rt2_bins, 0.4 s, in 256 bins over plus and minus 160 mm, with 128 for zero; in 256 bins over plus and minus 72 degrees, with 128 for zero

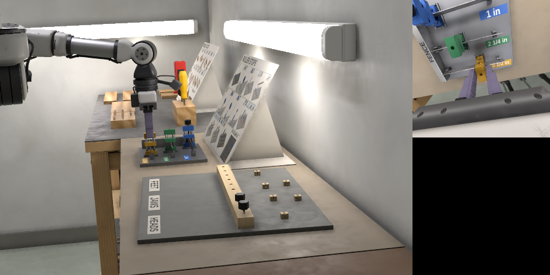R 562 319 79, 0 0 -100, -1 -100 0, 20. Base. Camera 511 -1314 404, 12 97 -21, 99 -14 -5

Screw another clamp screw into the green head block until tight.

0 133 111 144 128 128 132 208 128 128 128
